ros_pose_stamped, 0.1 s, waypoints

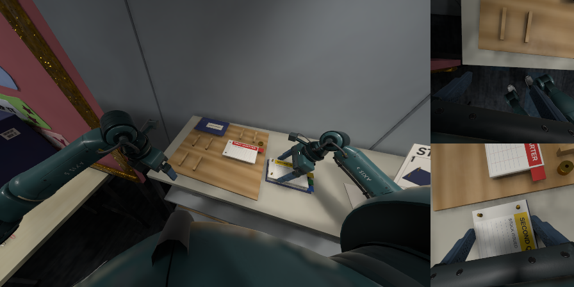R 392 -356 33, 23 41 -88, 86 -51 -1, 104. L 423 105 123, 16 -13 -98, -65 -76 0, 110. Base. Camera 109 -17 520, 70 -15 -70, -21 -98 0
right_pose: {position: {x: 0.3917, y: -0.3564, z: 0.0329}, orientation: {x: -0.843, y: -0.479, z: -0.210, w: 0.126}}
right_gripper: {position: 0.1042}
left_pose: {position: {x: 0.4227, y: 0.1050, z: 0.1226}, orientation: {x: 0.933, y: -0.344, z: 0.098, w: 0.034}}
left_gripper: {position: 0.1100}
base: {forward: 0.0000, left: 0.0000, turn_left: 0.000}

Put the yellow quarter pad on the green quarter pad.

right_pose: {position: {x: 0.3915, y: -0.3563, z: 0.0304}, orientation: {x: -0.845, y: -0.476, z: -0.211, w: 0.125}}
right_gripper: {position: 0.0950}
left_pose: {position: {x: 0.4228, y: 0.1052, z: 0.1218}, orientation: {x: 0.931, y: -0.349, z: 0.099, w: 0.038}}
base: {forward: -0.0003, left: -0.0005, turn_left: 0.000}
